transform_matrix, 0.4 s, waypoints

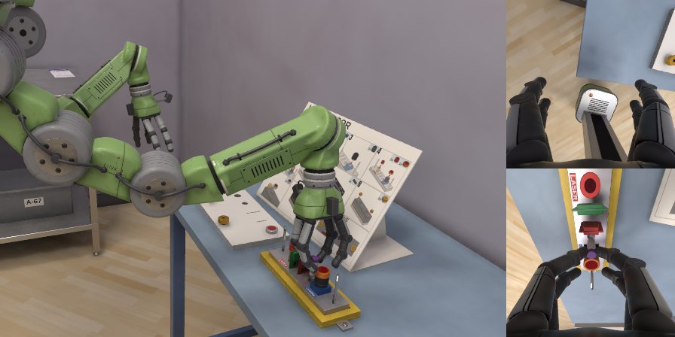R 637 -301 84, 2 -20 -98, 99 13 -1, 8, tips 19 -10 146, 18 14 146, -18 25 147, -18 -24 147. L 407 337 106, 19 -10 -98, 28 -95 15, 126, tips 18 74 147, 18 -74 147, -18 -74 147, -18 74 147. Base. Camera 231 -1022 598, 31 87 -38, 95 -31 6
right matrix: -0.132 0.991 0.020 0.637 0.970 0.133 -0.203 -0.301 -0.204 -0.007 -0.979 0.084; gripper: 0.008; thumb: 0.019 -0.010 0.146; index: 0.018 0.014 0.146; middle: -0.018 0.025 0.147; ring: -0.018 -0.024 0.147
left matrix: 0.940 0.282 0.191 0.407 0.305 -0.947 -0.099 0.337 0.152 0.151 -0.977 0.106; gripper: 0.126; thumb: 0.018 0.074 0.147; index: 0.018 -0.074 0.147; middle: -0.018 -0.074 0.147; ring: -0.018 0.074 0.147
base: 0.000 0.000 0.000

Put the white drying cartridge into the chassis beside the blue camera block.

right matrix: -0.125 0.992 0.031 0.637 0.970 0.129 -0.206 -0.300 -0.208 0.004 -0.978 0.074; gripper: 0.000; thumb: 0.019 0.010 0.136; index: 0.018 -0.015 0.131; middle: -0.018 0.026 0.147
left matrix: 0.940 0.283 0.190 0.406 0.305 -0.947 -0.100 0.337 0.151 0.152 -0.977 0.106
